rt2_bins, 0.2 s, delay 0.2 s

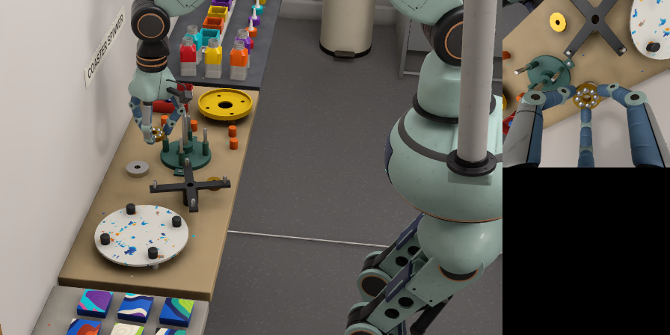R 535 211 917, 2 1 -100, 80 60 2, 36, tips 0 -26 146, 23 13 146, -23 13 146. Base. Camera -41 1542 1840, 22 -79 -57, -96 -28 2

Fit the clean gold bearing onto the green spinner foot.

0 118 102 138 128 128 149 217 128 128 128 128 128 128 128 128 128 128 128 128
